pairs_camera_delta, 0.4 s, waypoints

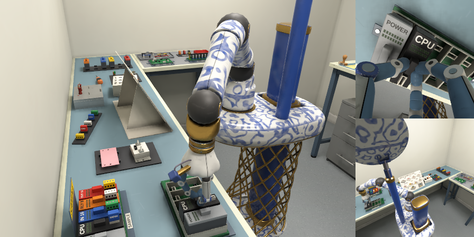R 52 200 699, -2 90 44, -28 -43 86, 5, tips 0 -16 144, 6 6 142, -4 6 142. Base. Camera 578, 0 -89 -45

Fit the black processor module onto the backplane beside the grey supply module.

position x=+0 y=-2 z=+0 grip=+8 thumb thumb_x=+0 thumb_y=-4 thumb_z=+0 index index_x=+3 index_y=+2 index_z=+0 middle middle_x=-4 middle_y=+2 middle_z=+0 | base forward=+0 left=+0 turn_left=+0.0
